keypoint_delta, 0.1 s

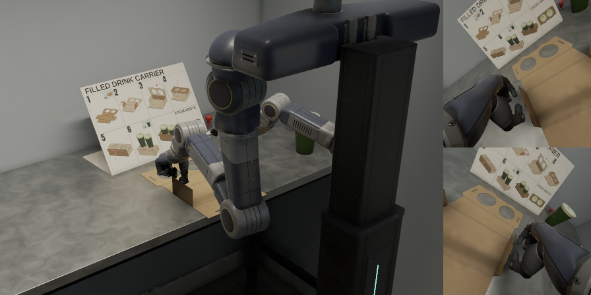R 56 807 1646, -9 100 -4, -61 -2 79, 8, tips 18 30 107, 18 64 108, 6 43 74, -10 40 66, -21 39 60. L -133 809 1498, 6 100 7, 62 2 -79, 8, tips 17 -30 106, 18 -64 108, 6 -44 74, -10 -40 66, -21 -39 60. Base. Camera 1727, 0 42 91, 100 1 0

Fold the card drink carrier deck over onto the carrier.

R506488492500500495495500502t500500500i500500500m500500500r500500499l501500499 L507488494501499503501499503t500500500i500500500m500500500r500500500l500500500 B500500500
